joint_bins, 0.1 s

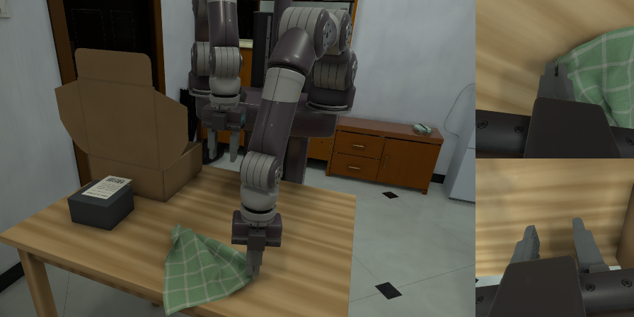R joints -32 7 35 111 0 27 27, 319 -27 193, -1 0 -100, 9 -100 0, 43. L joints -9 52 25 76 0 26 27, 497 121 35, 1 0 -100, 32 -95 1, 2. Torso joints 747. Base. Camera 998 258 510, -86 -31 -41, -36 93 4

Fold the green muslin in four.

128 128 128 128 128 128 128 118 130 127 129 130 128 127 124 10 128 128 128 128
